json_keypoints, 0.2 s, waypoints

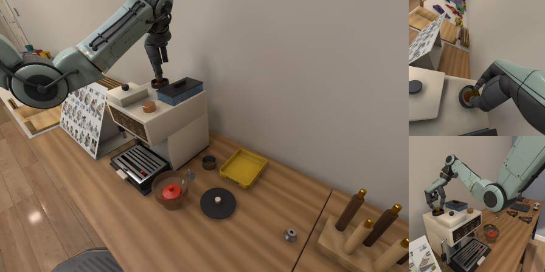R 638 -106 1047, 0 -1 -100, 65 76 -1, 9, tips 19 36 149, 21 74 150, 8 54 75, -13 52 67. Camera 82 -630 1309, 68 42 -60, 49 -87 -6
{"arm": {"points": [637.2, -104.5, 1167.0, 628.3, -116.6, 1047.1, 647.0, -94.7, 1047.0], "thumb": [19.2, 36.1, 148.7], "index": [21.3, 74.2, 150.2], "middle": [8.3, 53.9, 75.3], "ring": [-13.4, 52.2, 67.4]}}

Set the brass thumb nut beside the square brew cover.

{"arm": {"points": [636.9, -105.5, 1167.9, 633.1, -114.7, 1047.9, 640.1, -96.0, 1047.9], "thumb": [21.7, 49.0, 145.5], "index": [22.9, 61.6, 146.4], "middle": [8.3, 53.9, 75.2], "ring": [-13.4, 52.3, 67.4]}}
